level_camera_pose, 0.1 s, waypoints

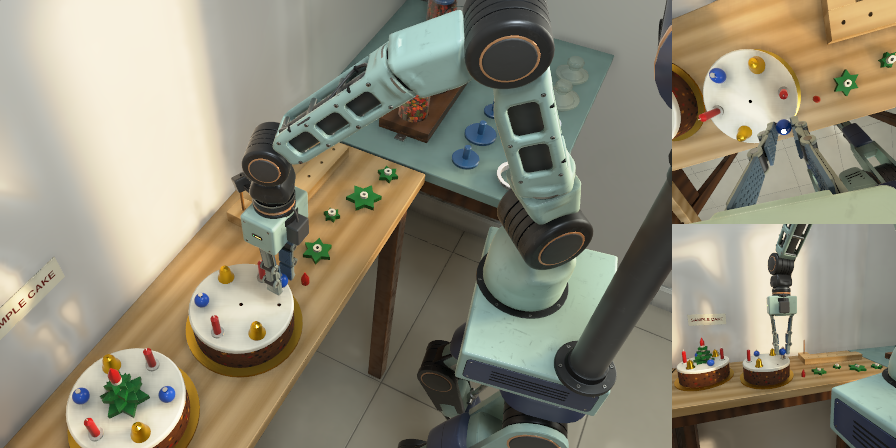R -87 895 662, -1 100 0, 52 0 86, 25. Camera 1018, 1 75 66, 100 -1 0
R478724415499600500552500586025

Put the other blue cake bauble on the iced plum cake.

R478724413499600500552501586023
